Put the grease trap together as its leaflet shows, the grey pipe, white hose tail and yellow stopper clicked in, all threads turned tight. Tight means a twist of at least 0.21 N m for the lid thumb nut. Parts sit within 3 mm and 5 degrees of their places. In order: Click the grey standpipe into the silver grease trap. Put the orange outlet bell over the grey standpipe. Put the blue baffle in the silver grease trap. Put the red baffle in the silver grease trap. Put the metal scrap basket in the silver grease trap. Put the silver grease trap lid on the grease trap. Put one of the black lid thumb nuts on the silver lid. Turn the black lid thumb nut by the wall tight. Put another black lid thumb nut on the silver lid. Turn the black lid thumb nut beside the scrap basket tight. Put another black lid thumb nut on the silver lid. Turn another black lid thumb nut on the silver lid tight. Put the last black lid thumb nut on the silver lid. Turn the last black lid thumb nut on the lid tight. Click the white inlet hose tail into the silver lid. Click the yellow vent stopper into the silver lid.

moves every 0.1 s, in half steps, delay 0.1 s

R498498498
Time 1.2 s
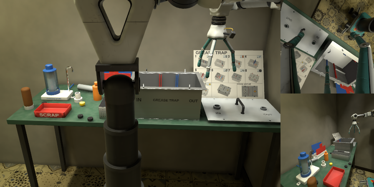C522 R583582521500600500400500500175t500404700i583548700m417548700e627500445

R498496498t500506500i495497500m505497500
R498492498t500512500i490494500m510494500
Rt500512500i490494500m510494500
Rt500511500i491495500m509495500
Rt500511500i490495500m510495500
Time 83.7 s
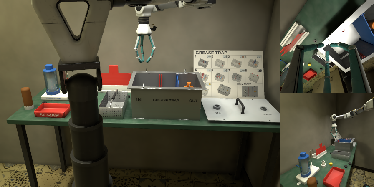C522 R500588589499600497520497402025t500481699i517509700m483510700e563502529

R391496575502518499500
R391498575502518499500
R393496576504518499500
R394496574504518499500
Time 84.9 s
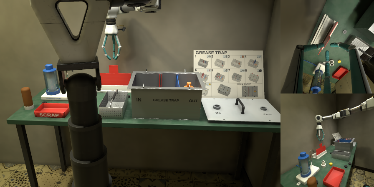C522 R454594624500600499493499400025t500481699i517509700m483509700e510508555

hold
hold
hold
R497514495
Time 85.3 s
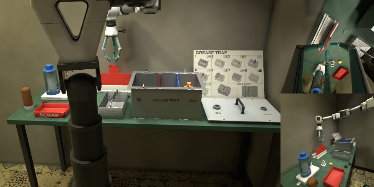C522 R454596624500600500492500400025t500481699i517509700m483510700e510509555

R497532495
R497546495
R497548497
R497546497
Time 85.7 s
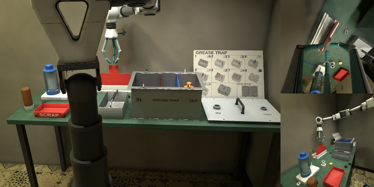C522 R454600624500600500492500400025t500481699i517509700m483509700e509511555

R497540497
R499526496
R499512496
hold
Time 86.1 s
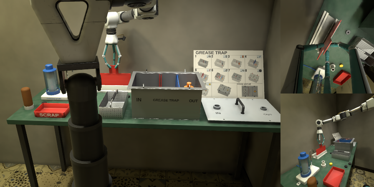C522 R454608624500600500492500400025t500481699i517509700m483510700e507515554

Rt500502500i497498500m503498500
Rt500505500i495497500m505497500
hold
Rt500505500i495497500m505497500
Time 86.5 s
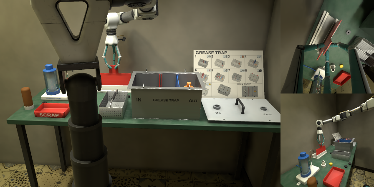C522 R454608624500600500492500400020t500483699i514508700m486508700e507515554

Rt500505500i495497500m505497500
Rt500505500i495497500m505497500
Rt500505500i495497500m505497500
Rt500501500i495497500m505497500
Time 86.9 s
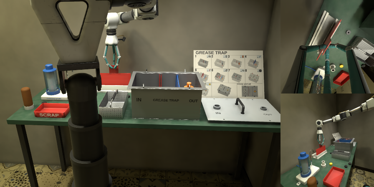C522 R454608624500600500492500400006t500490699i508504700m492504700e507515554

Rt500502499i498498499m502499499
Rt500512495i487492493m513492493
Rt500522491i475485486m524485486
Rt500528487i468481481m531481481
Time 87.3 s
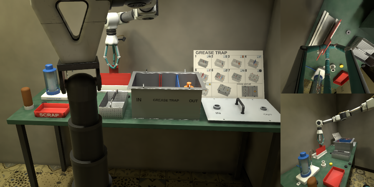C522 R454608624500600500492500400001t500491699i505503700m495503699e507515554

Rt500526488i468481481m531481481
Rt500525489
Rm531481482
hold
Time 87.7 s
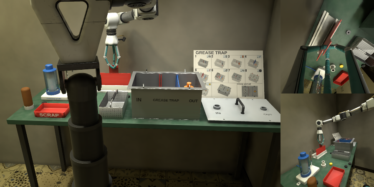C522 R454608624500600500492500400000t500493698i504503699m496503698e507515554

hold
R499480498
R499464498
R499450498
